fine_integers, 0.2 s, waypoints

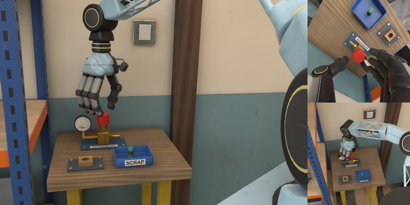R 801 -122 138, 0 0 -100, -21 98 0, 56, tips 0 -41 176, 30 38 179, 0 39 179, -30 38 178. Camera -7 375 398, 72 -65 -25, -66 -75 3
80087,-12153,13789,3388,-31202,5,5603,0,-4051,17618,3034,3755,17856,0,3882,17857,-3034,3781,17839

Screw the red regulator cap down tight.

80047,-12152,13722,9675,-29874,-103,5590,0,-4024,17619,3034,3760,17850,0,3844,17851,-3034,3787,17833
